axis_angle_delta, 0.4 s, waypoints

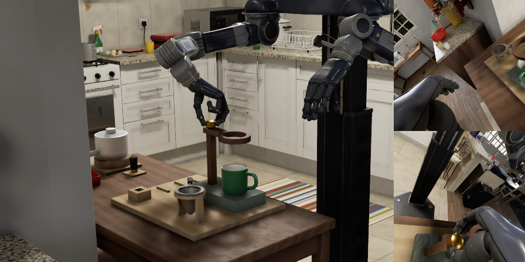R 501 2 1096, 0 0 -100, -88 48 0, 24, tips 15 27 124, 24 65 125, 6 65 125, -9 40 62, -20 39 56. L 409 343 1160, 0 0 -100, -100 0 0, 96, tips 15 12 123, 21 -106 124, 4 -106 125, -13 -107 122, -28 -104 102. Base. Camera 1706 1437 1525, -61 -76 -24, -77 63 -3

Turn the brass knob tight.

right position: 0.0 -0.1 0.0; rotation: -0.01 0.00 -1.00 32.7; gripper: 0.9; thumb: 0.0 1.0 -0.2; index: -0.1 -0.5 -0.1; middle: 0.0 -0.4 -0.1; ring: 0.0 0.0 -0.3; little: 0.0 0.0 -0.3
left position: 0.0 0.0 0.0; rotation: 0.61 -0.79 0.10 0.1
base: 0.0 -0.1 0.0
